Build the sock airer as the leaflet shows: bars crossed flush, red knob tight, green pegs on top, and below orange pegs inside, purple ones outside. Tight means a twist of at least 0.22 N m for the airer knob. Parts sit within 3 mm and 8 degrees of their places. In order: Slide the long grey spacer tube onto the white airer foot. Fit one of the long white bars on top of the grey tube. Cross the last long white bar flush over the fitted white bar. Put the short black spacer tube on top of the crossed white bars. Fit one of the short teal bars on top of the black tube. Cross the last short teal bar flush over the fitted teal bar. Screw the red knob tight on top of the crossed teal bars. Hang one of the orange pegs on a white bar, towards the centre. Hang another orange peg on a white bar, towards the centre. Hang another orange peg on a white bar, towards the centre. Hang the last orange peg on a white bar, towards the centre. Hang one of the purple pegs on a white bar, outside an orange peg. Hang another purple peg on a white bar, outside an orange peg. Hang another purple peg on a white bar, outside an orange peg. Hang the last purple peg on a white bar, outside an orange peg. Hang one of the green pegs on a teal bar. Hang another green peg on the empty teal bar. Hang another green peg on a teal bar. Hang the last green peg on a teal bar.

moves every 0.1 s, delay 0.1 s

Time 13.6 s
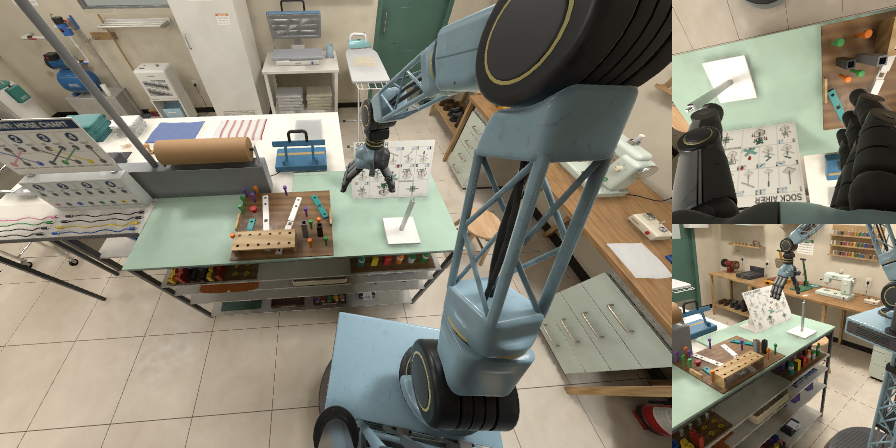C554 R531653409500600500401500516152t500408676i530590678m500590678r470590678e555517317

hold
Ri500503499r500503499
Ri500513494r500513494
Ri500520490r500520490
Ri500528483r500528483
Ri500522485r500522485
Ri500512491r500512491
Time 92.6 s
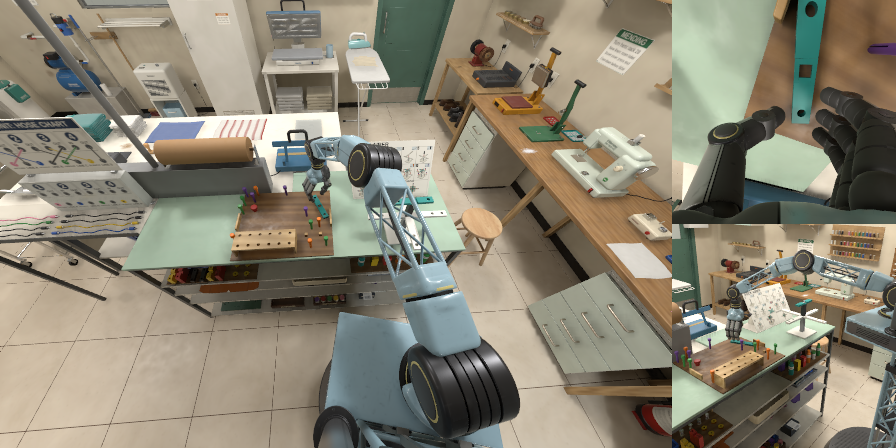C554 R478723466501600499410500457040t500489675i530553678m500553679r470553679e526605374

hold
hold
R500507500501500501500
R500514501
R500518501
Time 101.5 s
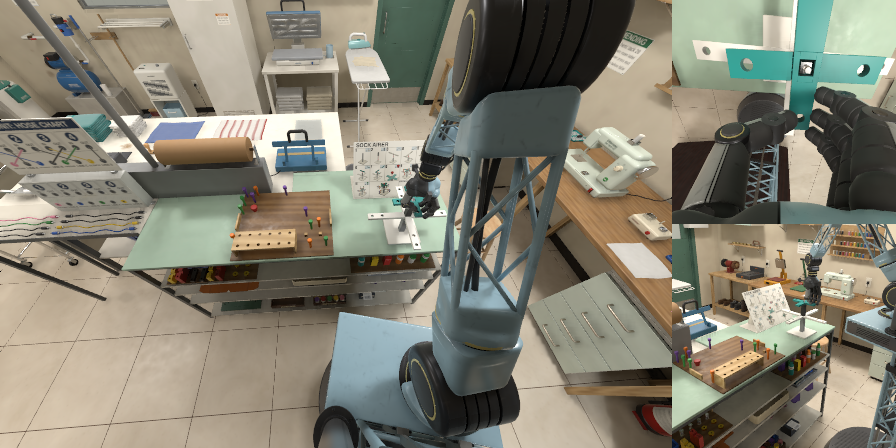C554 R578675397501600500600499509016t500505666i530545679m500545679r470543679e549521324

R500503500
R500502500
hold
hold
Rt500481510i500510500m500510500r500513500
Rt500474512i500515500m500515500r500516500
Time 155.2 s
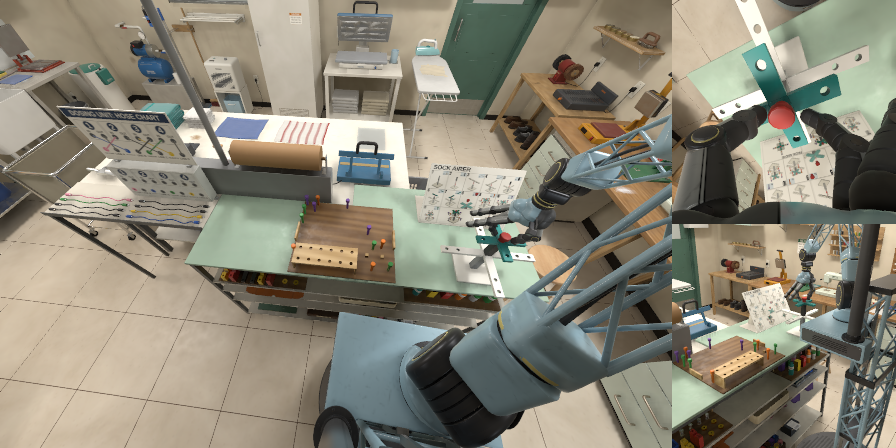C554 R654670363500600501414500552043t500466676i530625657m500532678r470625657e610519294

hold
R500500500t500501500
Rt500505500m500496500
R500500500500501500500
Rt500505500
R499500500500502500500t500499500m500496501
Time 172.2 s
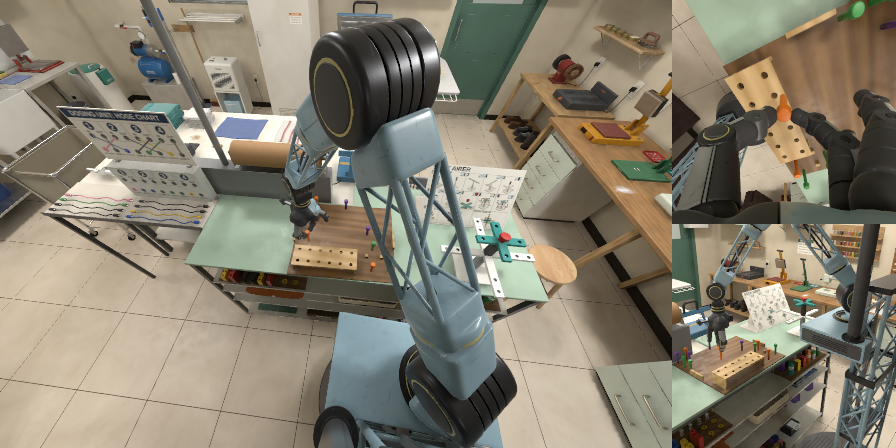C554 R479690382501600502557498582014t500480675i530594676m500518677r470594676e516527321

R566487506500518499500
R565487506500518499500
R565487505500517499500e531487494
R565487505500517499500
R566488506500517499500
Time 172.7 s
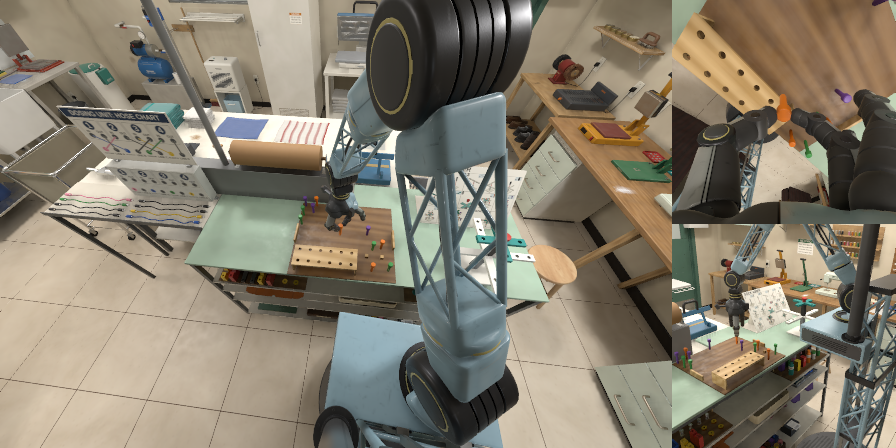C554 R513683385502600502580498560014t500480675i530594676m500518677r470594676e532520318

R565488506500517499500
R565488506500516499500
R565489505500514500500
R566491505500512499500
R566491505500510499500
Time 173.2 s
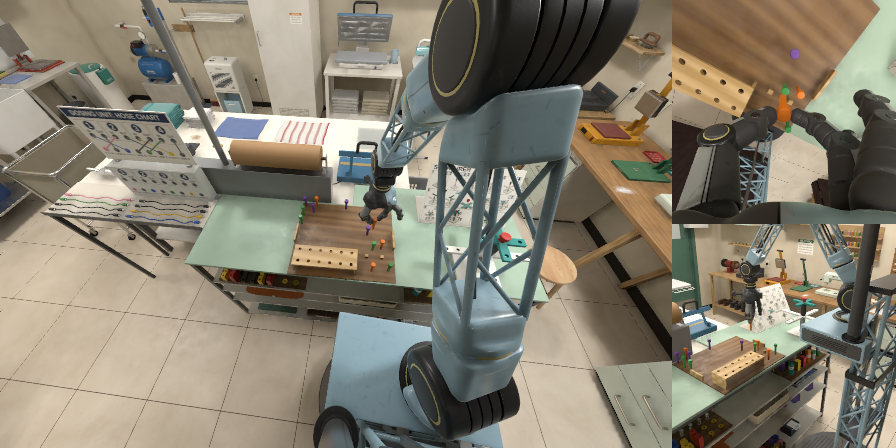C554 R547677388502600501594498535014t500480675i530594676m500518677r470594676e545517316

R565492505500508499500
R566493504500507499500
R567493504500506499500
R566493504500506500500
R566494504500506500500
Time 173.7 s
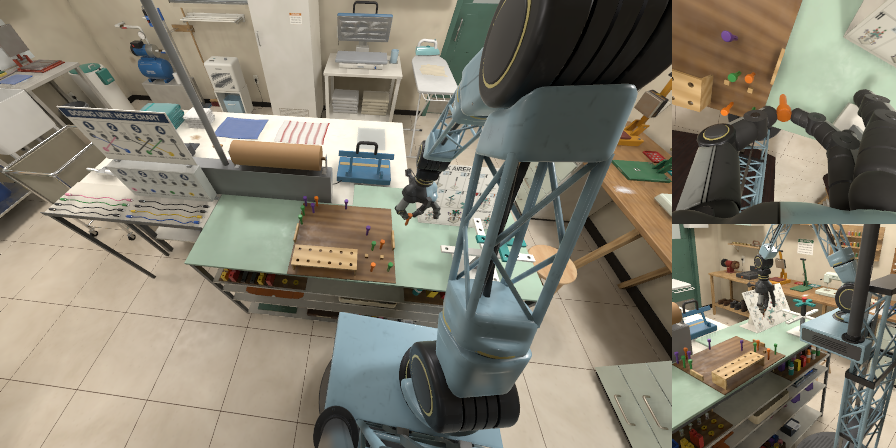C554 R581673391503600501598497522014t500480675i530594676m500518677r470594676e559517318

R566494505500506499500
R566494505500505499500
R566494504501505499500
R567497502501507499500
R567500500500508499500
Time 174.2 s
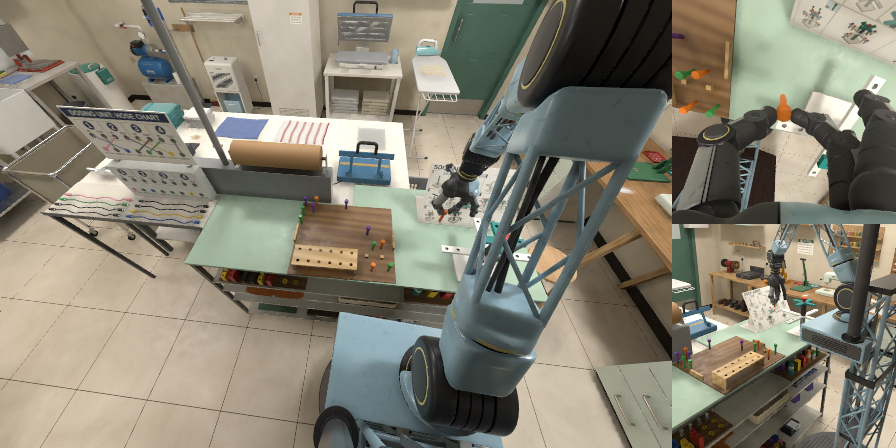C554 R616670393503600501599497512014t500480675i530594676m500518677r470594676e573521322

R565505499500509500500
R564509497501510500500
R559513493501510499500
R551515492500510499500
R536513494500508499500
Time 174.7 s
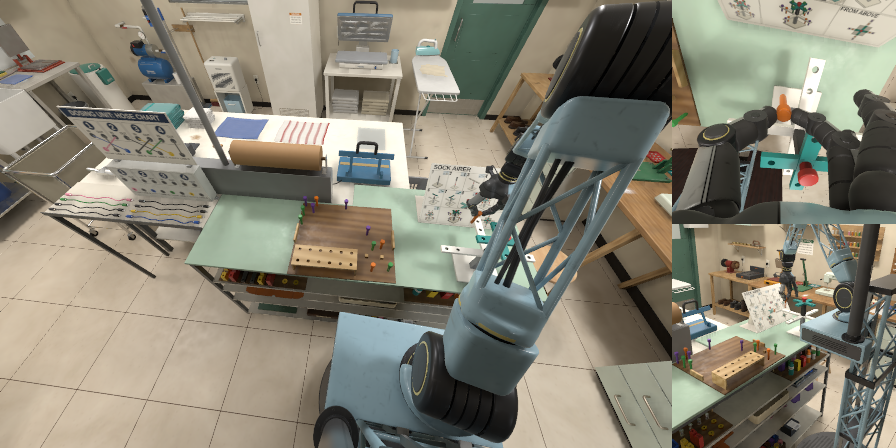C554 R648674391503600500600497495014t500480675i530594676m500518677r470594676e588530329

R524510496501506499500
R512505497
hold
R500500500
hold
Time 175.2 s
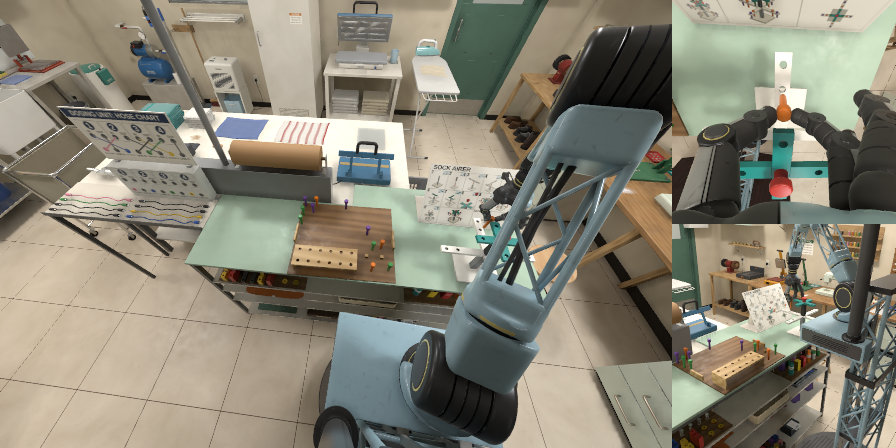C554 R658678390504600501599496487014t500480675i530594676m500518677r470594676e592532330

R500501500
R500508502
R500516505
R500519504
R500518502
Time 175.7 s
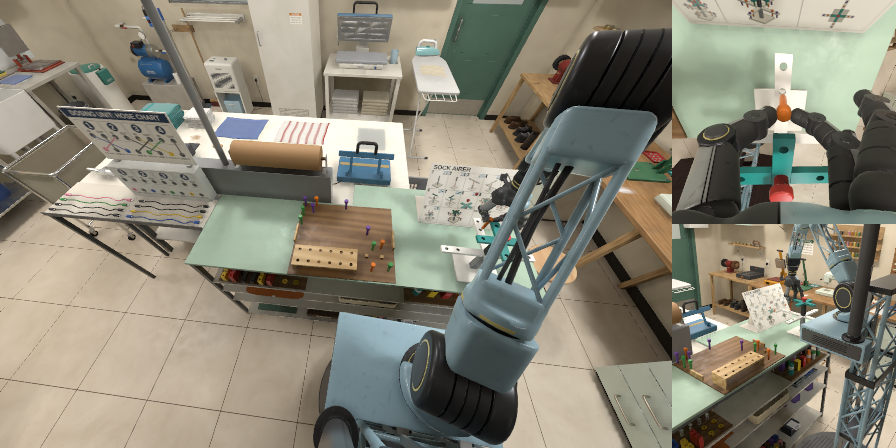C554 R658682391504600501599496487014t500480675i530594676m500518677r470594676e593535333

R500522499
R500528499
R500529500
R500523500
R499513500
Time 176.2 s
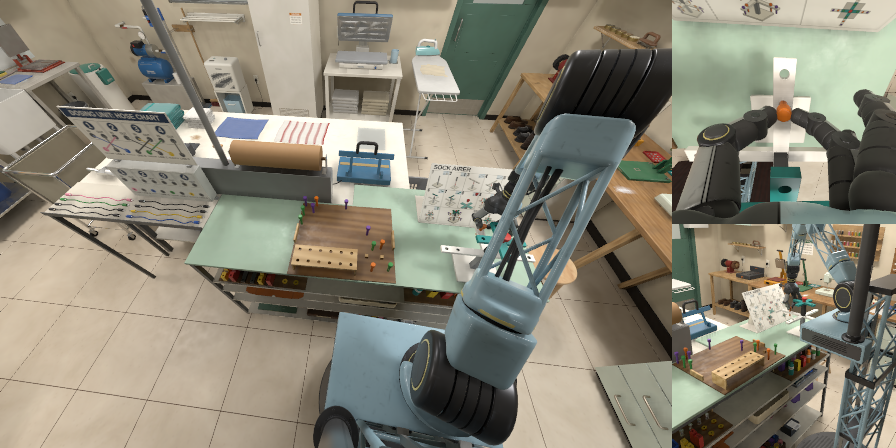C554 R658695391504600500599496487014t500480675i530594676m500518677r470594676e597542338

hold
hold
hold
Rt500504499m500492498
Rt500501500m500499500
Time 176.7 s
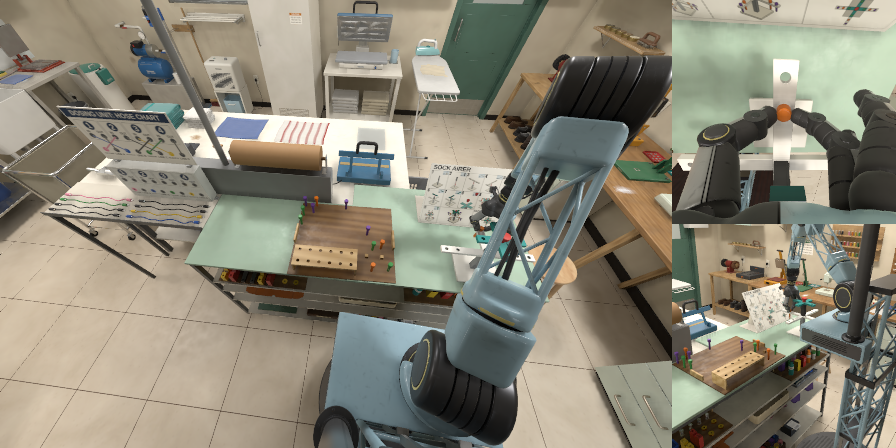C554 R658697391504600501599496487014t500480675i530594676m500518677r470594676e597542339

Rt500499500m500501500
hold
Rt500499500m500501500
R500498500t500499500
R500489500t500494500i500502499m500505500r500502499
R498479500500499500500t500489500i500514492m500510500r500515492
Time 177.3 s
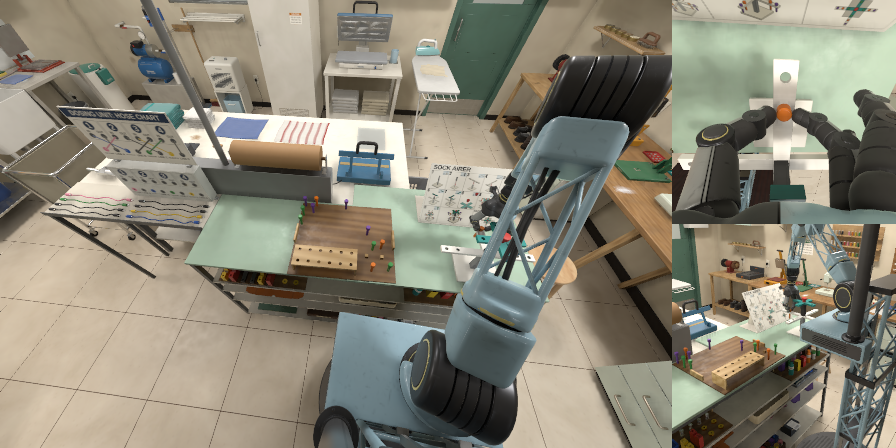C554 R658696391504600501599496487020t500477675i530595676m500521678r470595676e597541338

R484473502500492500500t500487500i500520489m500512500r500517491
R467474504499483500500t500487500i500518490m500513500r500517490
R450484506499475500500i500513492r500515489
R440497506499471500500i500511491r500513490
R436509503499470501500i500509493r500510492
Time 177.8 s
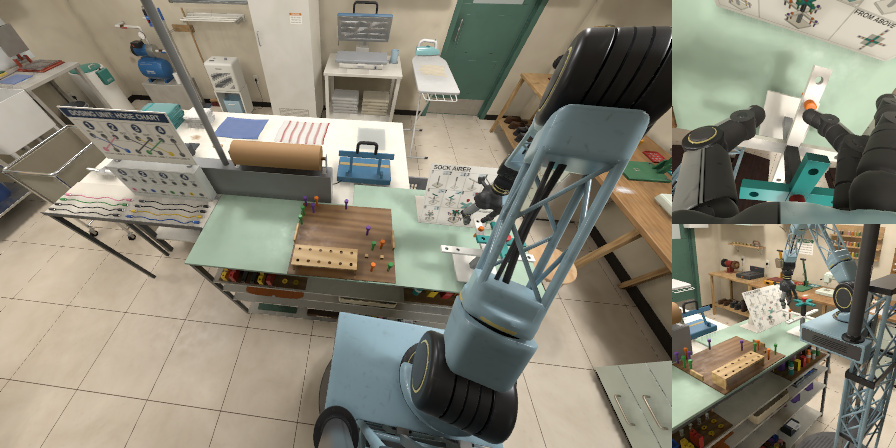C554 R639686393504600502598496520051t500462675i530618662m500536678r470619661e587532332

R436514500499471501500
R436516497499472501500e488495498
R436516496500473501500
R437517495500474501500
R437517494499474501500
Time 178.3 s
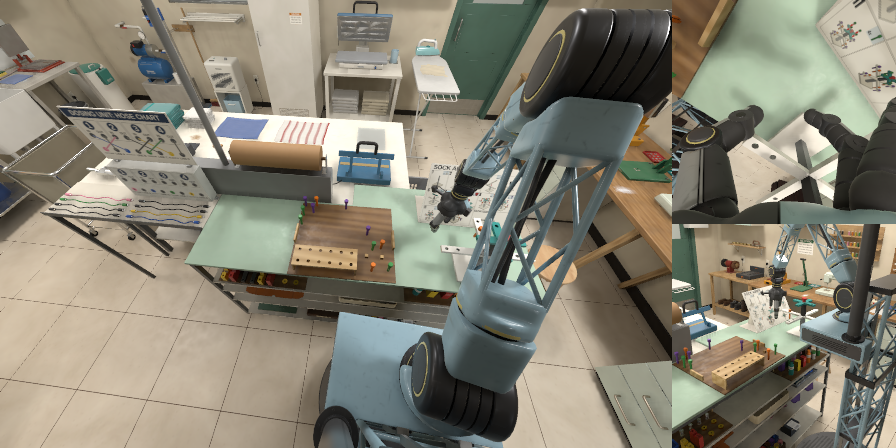C554 R606694392503600502576496565052t500461675i530624658m500537678r470624657e579529332

R436517494499474501500i500501499
R436517494500474501500
R437518494500474501500
R438518494499474501500
R442516495499476501500
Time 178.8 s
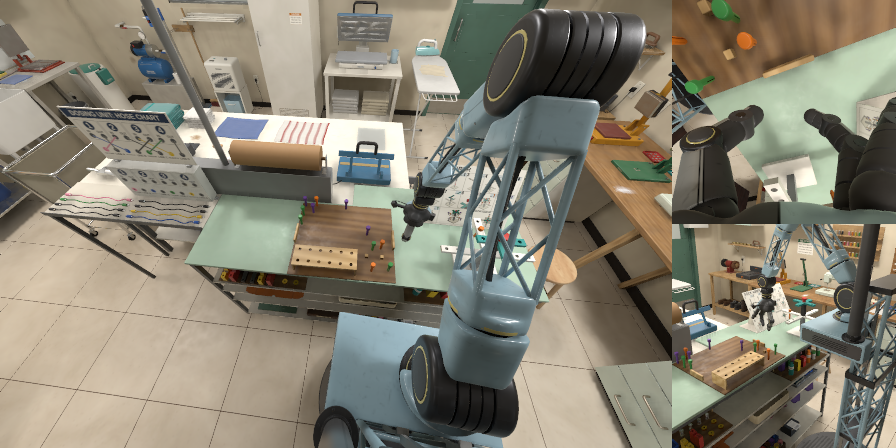C554 R572704389501600502537498593052t500461675i530624658m500537678r470624657e567531336

R449514496500479500500
R462510496500484501500
R474507498500489501500
R489503499
hold
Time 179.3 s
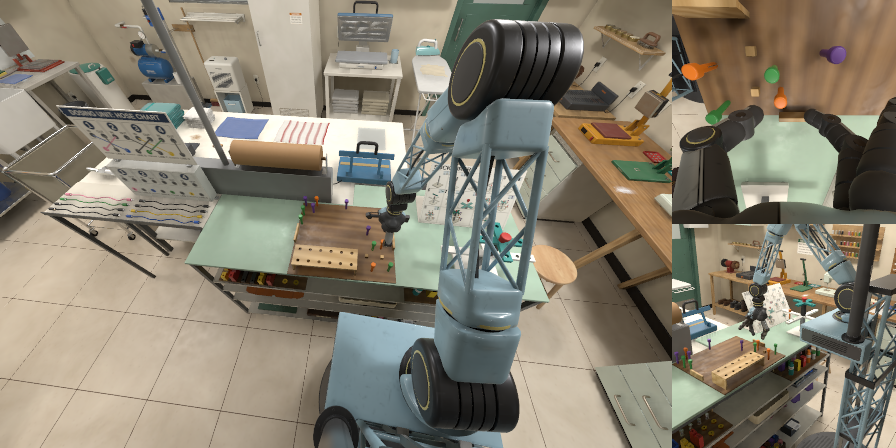C554 R555709387500600502512498599052t500461675i530624658m500537678r470624657e559534340

hold
R500500500500500500500
hold
hold
R500508499500499500500t500501500m500499500
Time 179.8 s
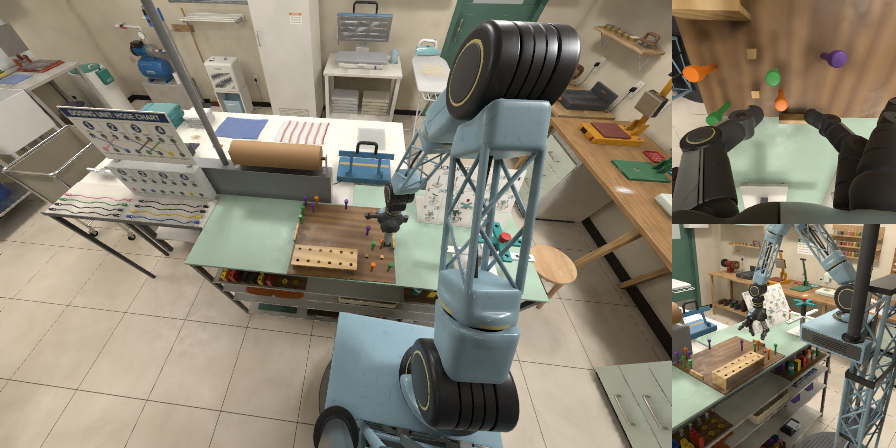C554 R555709387500600502512498599052t500461675i530624658m500537678r470624657e559534340

R500516499500498500500t500504500m500495500
R499520499500498500500t500508500m500492500
R499517500t500510500m500490500
R499510499500499500500t500511500m500489500
R500504499t500511500m500489500
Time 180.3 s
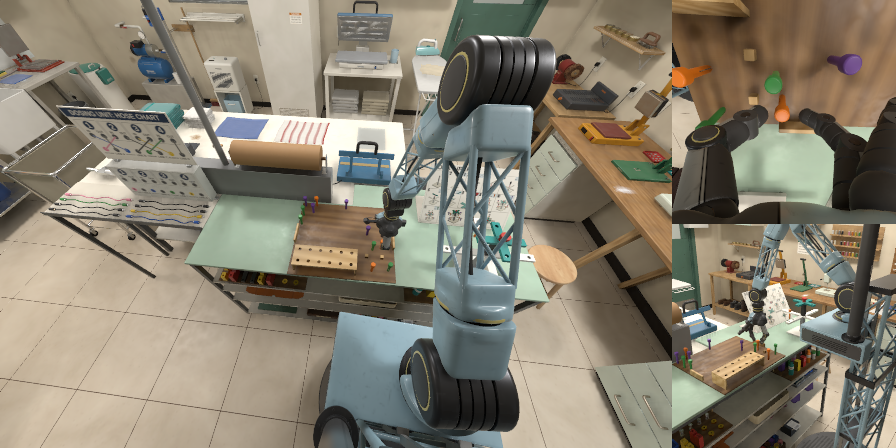C554 R554717387500600501509499600033t500470675i530624658m500527678r470624657e559539346

Rt500511500m500490500
Rt500501500i500501499m500497499
Rt500505499i500498501m500492498r500496504
Rt500508497i500494505m500487495r500493506
Rt500510497i500492507m500485495
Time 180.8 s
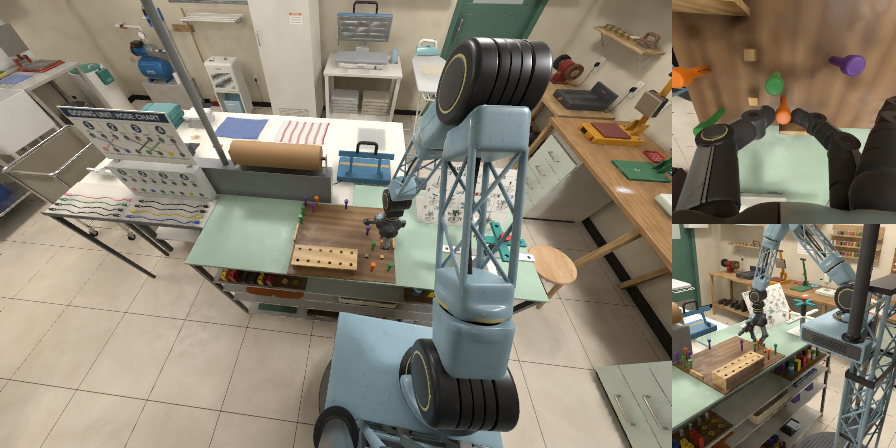C554 R554717387500600501509499600016t500478675i530618662m500517677r470621660e559539346

Rt500510497i500493505r500492506
R500498500i500494504r500492506
R502489500i500495503r500492506
R506479499i500493505m500486495r500492505
R521472494i500492505r500492505
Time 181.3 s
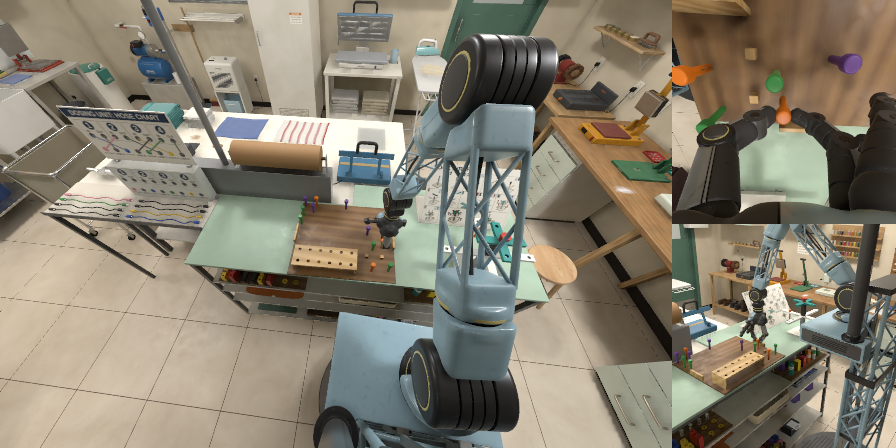C554 R555713386500600502509498600015t500479675i530609669m500517677r470610669e560536342

R537469489500501500500i500494503r500492505
R549467487i500499500r500492504
R553466486500501501500i500499500
R554466485i500496502
R555466485499501500500r500496502
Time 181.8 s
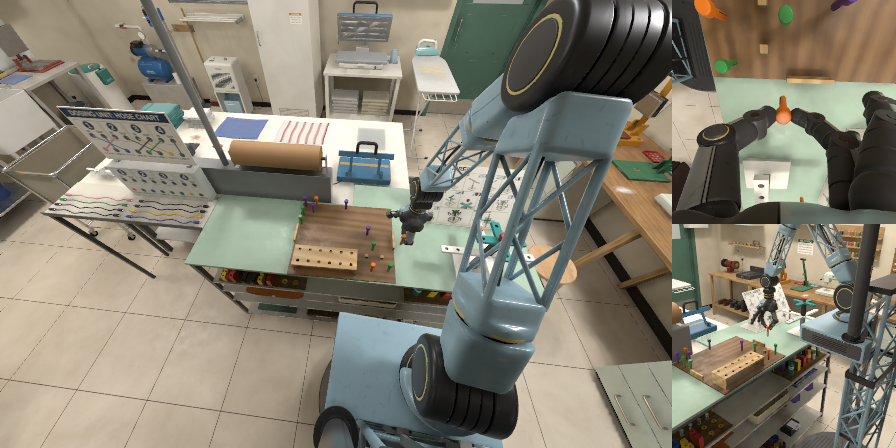C554 R579696380500600502510498599015t500479675i530602673m500517677r470599674e576524325

R555466485i500495502r500496502
R555468485500502500500
R557472484i500496501
R558477483
R555487483499501500500
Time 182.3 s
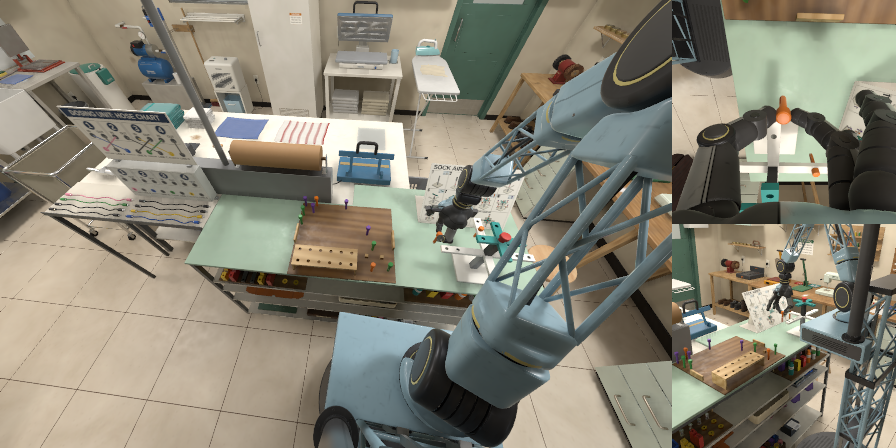C554 R608680372500600503512498599015t500479675i530595676m500517677r470595676e588516307

R550495485
R539500488
R527501492
R512500496
R503500499500500499500
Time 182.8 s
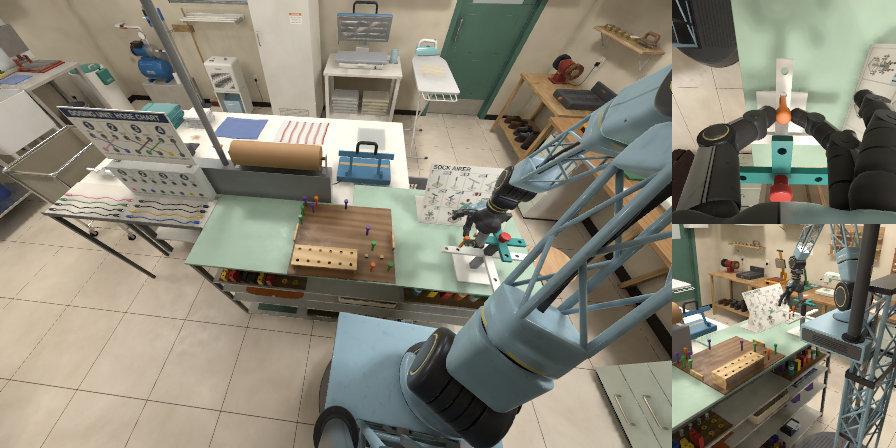C554 R626679366499600502513498599015t500479675i530595676m500517677r470595676e596517304

hold
hold
R500508501
R500516502
R500519502
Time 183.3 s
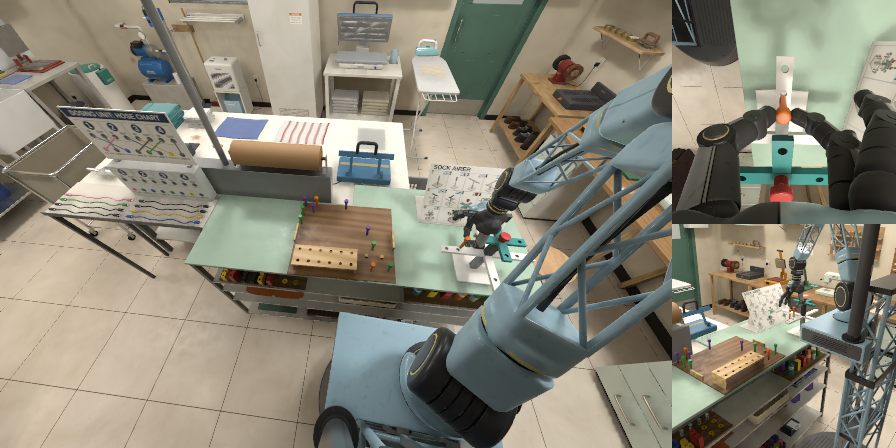C554 R626682367500600502513498599015t500479675i530595676m500517677r470595676e597518306

R500518501
R500522499
R500528499
R500528499
R500522499
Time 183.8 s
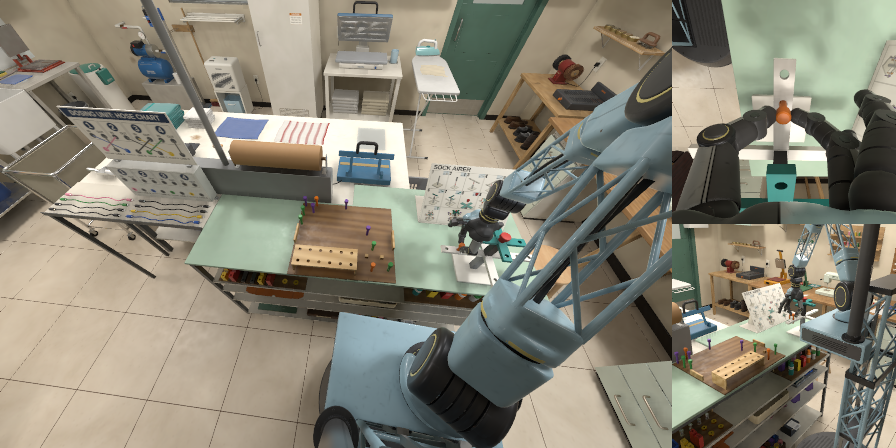C554 R626695367500600501513499599015t500479675i530595676m500517677r470595676e602525314

R500512499
hold
R500500500
hold
Rt500506498m500489496
Rt500502499m500496499
Rt500499500m500501500
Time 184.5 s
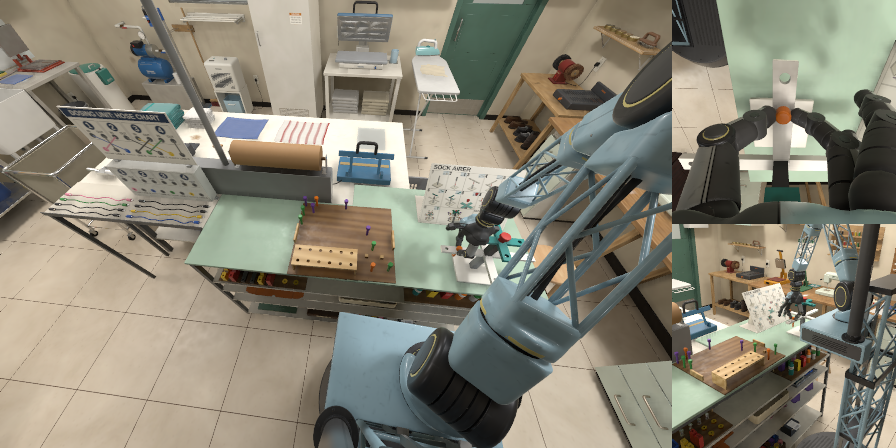C554 R626698367500600502513498599015t500478675i530595676m500517677r470595676e603527316

hold
Rt500499500m500501500
Rm500501500
R500498500t500497500i500502499m500503500r500502499
R500490500t500492500i500511495m500509500r500511494
R497481500500501500500t500489500i500516491m500511500r500517491e494489486
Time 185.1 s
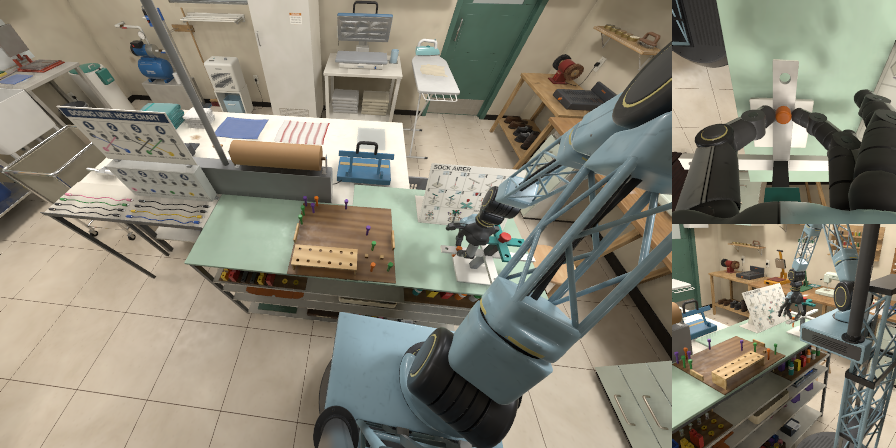C554 R626697367500600502513498599021t500476675i530596675m500521678r470596676e602526315

R485476498500508500500t500488500i500521488m500513500r500517490
R470479496500515500500t500490500i500518488m500511500r500516489
R458490496500520500500i500513491r500512491
R451502496499523500500i500506495r500510492
R449510495499521500500i500504496
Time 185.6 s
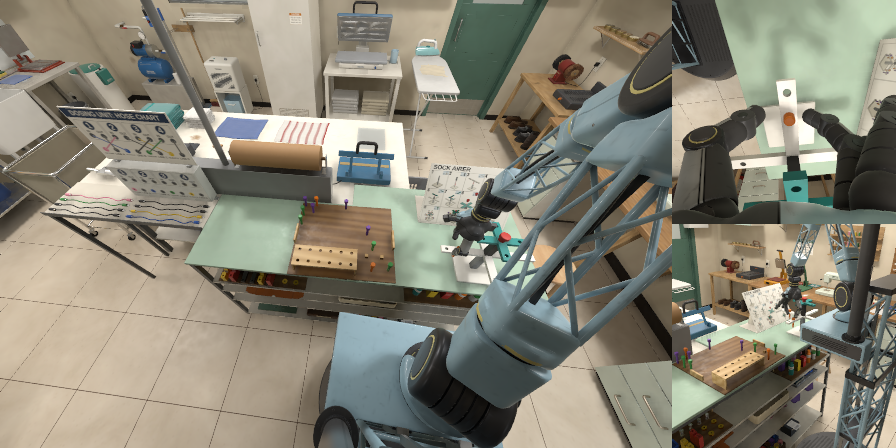C554 R613689365501600502535498594051t500462676i530621660m500536678r470621661e589519312

R447513496499517500500
R445515495500513500500r500501498e472502516
R445516495500511500500
R445516495500510500500i500503497r500503497e471505516
R442517495500509500500e474507516
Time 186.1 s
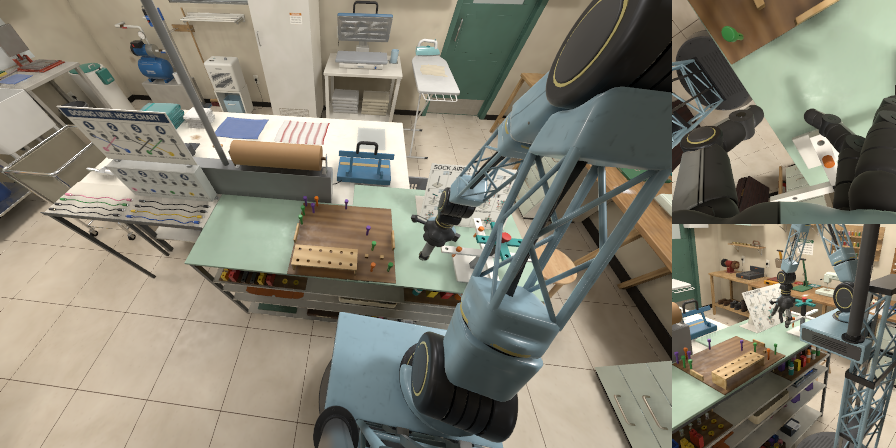C554 R585696363501600501560498580052t500461676i530620661m500537678r470620661e571520321

R440517494500509500500i500503497r500505496e475508517
R439517494500510501500r500505496e471509518
R440517495500510501500i500503497r500503497e467511517
R445516495500509501500i500503497r500500499e464511515
R453514495500508500500i500503497r500501499e464510512
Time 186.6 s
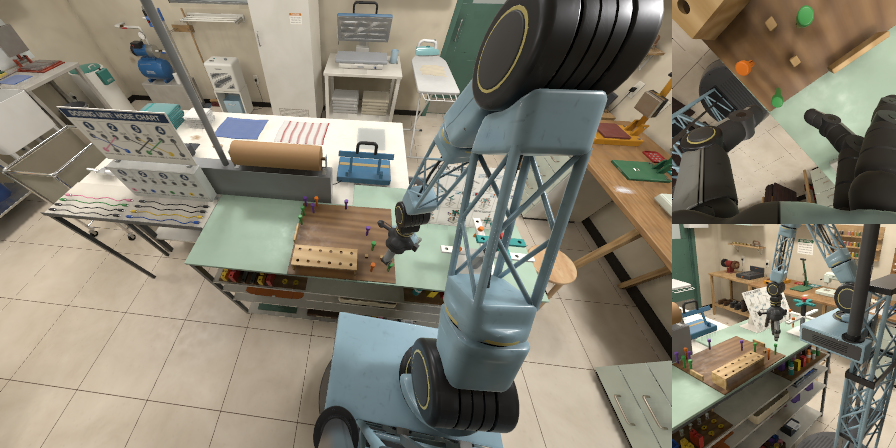C554 R554705360502600501573498569052t500461676i530618663m500537678r470624658e554525329

R466510496500506500500i500503497r500503497e471507508
R477507497500504501500r500503497e481505504
R489503499r500504497e492502502
Re499501501
Ri500506495r500503497
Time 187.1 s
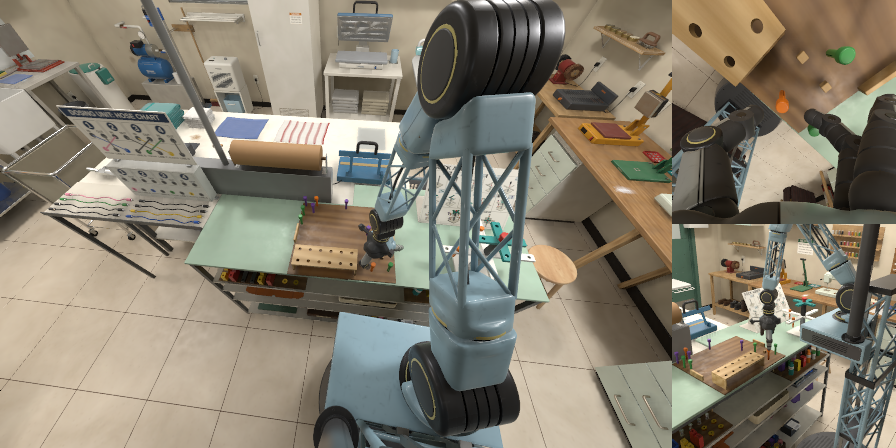C554 R540709358501600501578498562052t500461676i530616665m500537678r470623659e544527332

Rr500501499
R500501500t500502500i500509492m500499500
R501509499t500505500m500495500
R501516499500499500500t500508500m500492500
R501518499t500511500m500489500
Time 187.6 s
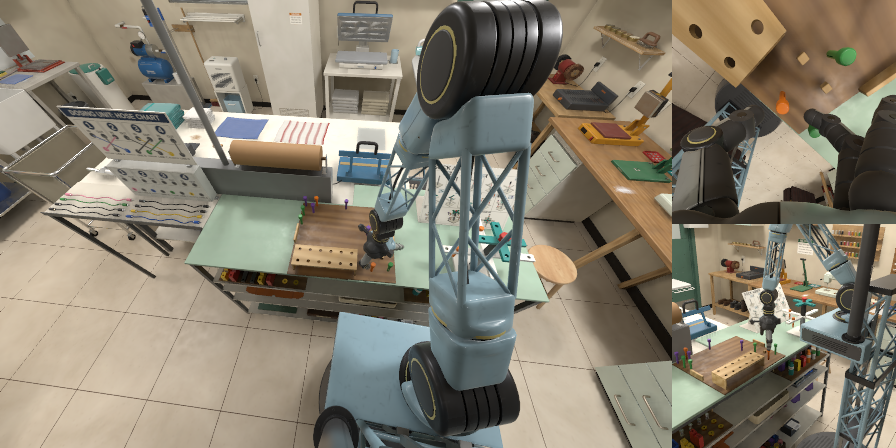C554 R541711358501600501578499563047t500464676i530620661m500535678r470625657e544530335

R501515499501499500500t500511500m500489500
R501509499t500511500m500489500
Rt500504500m500497500
Rt500503499i500503497m500495499r500498502
Rt500501500i500504496m500499500r500499500
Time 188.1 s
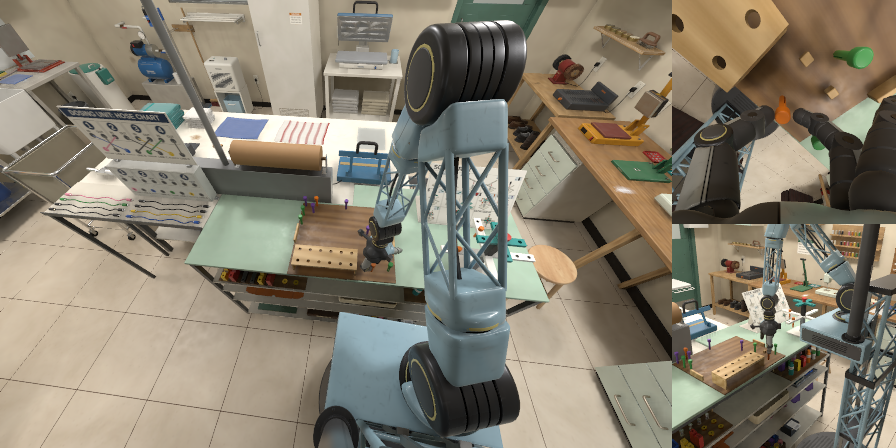C554 R541717358501600501577498564022t500476676i530620661m500522678r470625657e543533338

Rt500504500m500496500r500500499
Rm500497501r500501499
Rt500504501m500497501
Rt500501499i500504496m500496498r500500501
R501497500t500505498i500501499m500490496r500494505
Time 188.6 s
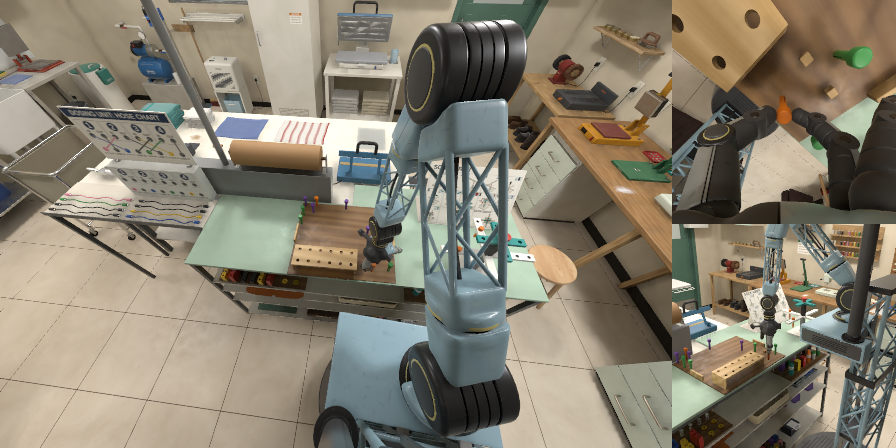C554 R541717358501600502577498564017t500479676i530620661m500519679r470625656e543533338

R501488500t500508496i500497503m500485493r500493506
R505476499500497500500t500509496i500494504r500493506
R515464496500492500500t500510497i500494505m500485495r500492506
R526455493500487500500i500493505r500492506
R533451493499483500500i500492505r500492506e536464449
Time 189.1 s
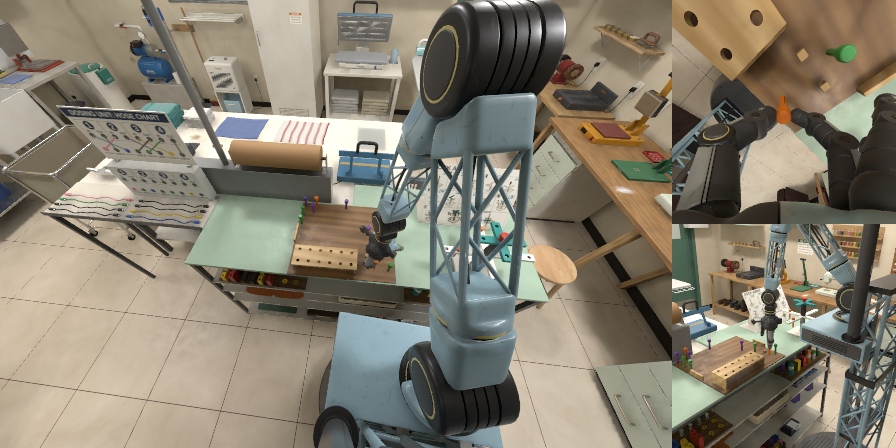C554 R545705357501600502572498569014t500479675i530613667m500517677r470615665e551522325

R536451492499482500500i500494504r500492505e528467446
R537456492499481500500i500495503r500492505e520473448
R538461492499480500500i500495503r500493504e513478452
R540470491499480500500i500496502m500485494r500493504e509484462
R540483491500480500500e512491477
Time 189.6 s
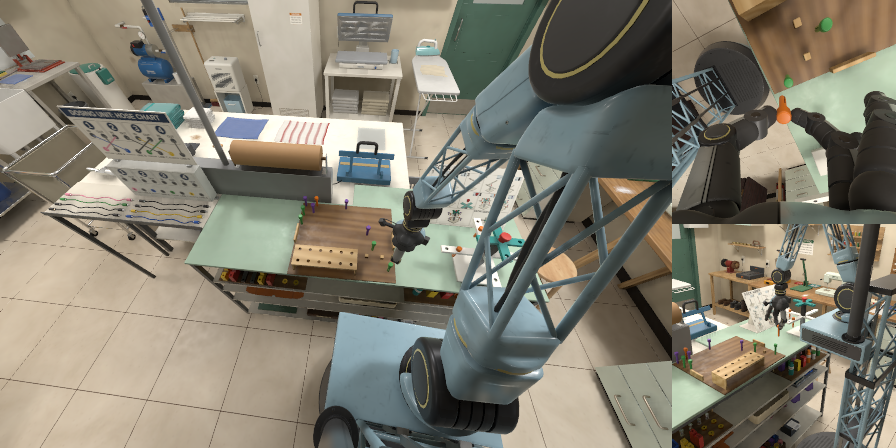C554 R564682353501600502545498589014t500480676i530604673m500518678r470604672e562508299

R540493491500479500500i500498501r500495502
R541497492499479499500i500497501
R542498491499479499500r500497501
R542499491500478499500i500497501r500496502
R543500491500478500500i500496502
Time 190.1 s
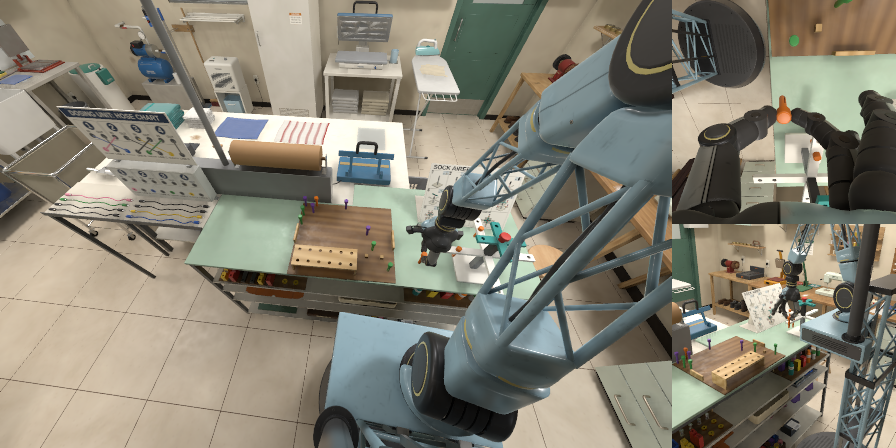C554 R585679348500600502508498600014t500480676i530599675m500518678r470597675e573508294

R544500490500478500500
R544500490500478499500
R544500490500478499500
R545500490500477499500
R547500490500476499500
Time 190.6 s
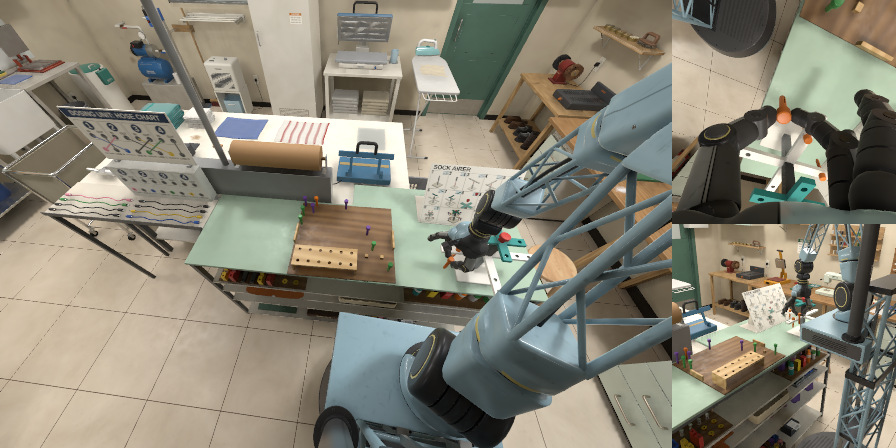C554 R608679343499600502468498595014t500480676i530595676m500518678r470594677e586509291

R548500490500476499500
R549500489500475500500
R550500489500474500500
R551500489500474499500
R552500489500474499500
